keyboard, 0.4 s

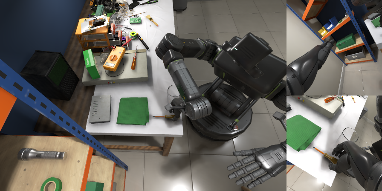R 95 735 319, -23 95 -19, -7 18 98, 33, tips 15 23 124, 21 70 125, 4 72 126, -13 72 122, -28 73 110. L 318 650 80, -39 91 -16, 84 42 34, 30, tips 56 -104 75, 27 -144 97, 5 -154 101, -18 -145 98, -39 -121 88. Camera 1530, -6 86 51, 100 7 0

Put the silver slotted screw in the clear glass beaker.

R> r27 s6 k8 e1 x1 middle 0 -1 0
